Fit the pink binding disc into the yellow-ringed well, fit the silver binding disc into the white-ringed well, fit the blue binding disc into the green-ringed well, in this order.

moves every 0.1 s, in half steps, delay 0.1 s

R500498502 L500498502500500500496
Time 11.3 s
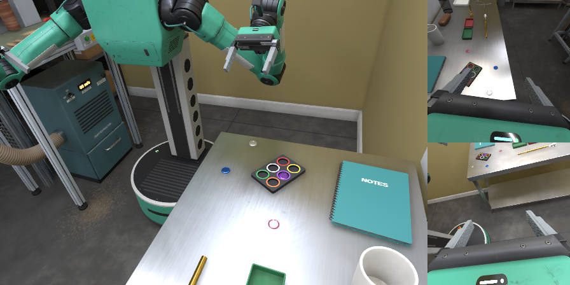C538 R353570429572564474464502407110e282594509 L514581430459556428416509554110e547624525

L501500492500498500500
L502502478502496500490
L502504458504492500500
L504508438506486501490
L505514420508480501500
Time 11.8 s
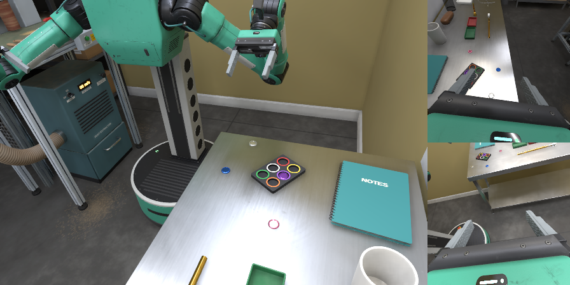C538 R353570429572564474464502407110e282594509 L515583421464558427413507549086e551620520

L507516406510474501490
L507518402512470501500
L509520404514468501490
L508522408514466501500
L506524410514466501490
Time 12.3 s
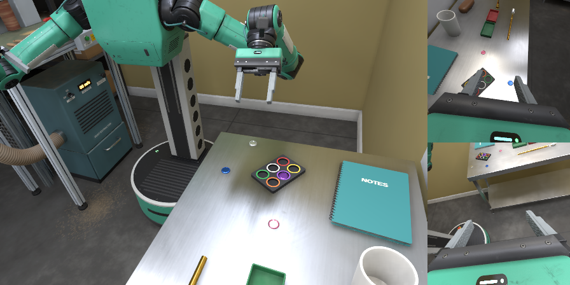C538 R353570428572564474464502407110e282594509 L517589394483567428403502524066e560606502

L506528412514466501500
L506530414514466501490e523406424
L506534416514466501500
L505538418514468501500
L507536428512474501494
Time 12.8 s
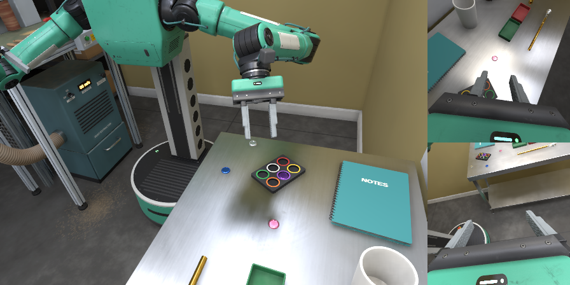C538 R353570428572564474464502407110e282594509 L519601368505578438400500491040e565579481

L509528451508482501500
L509522467504486500500e486322457
L507520472504488502500e466334451
L501522472504490502500e453368445
L501530464504490500500e444410437
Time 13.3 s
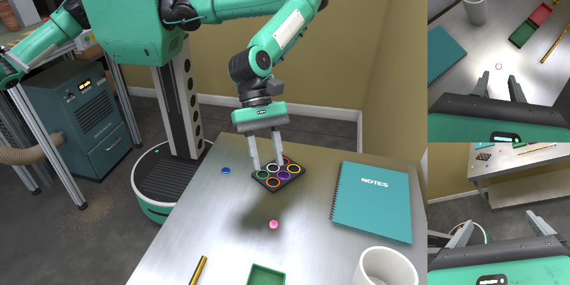C538 R353570429572564474464502407110e282594509 L521608357513581443402500478040e560537467

L504546454506490501500e436442426
L504556452504492502500e434464426
L504552460502496500500e445482439
L502542474e462498456
L503530486e477508470
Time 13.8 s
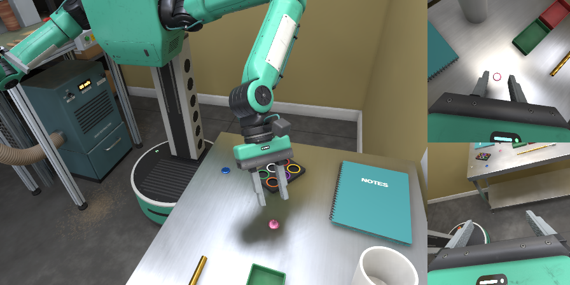C538 R353570428572564474464502407110e282594509 L522621347516583446404501473040e546528451

L503518494e486506483
Le491502489
hold
hold
hold
hold
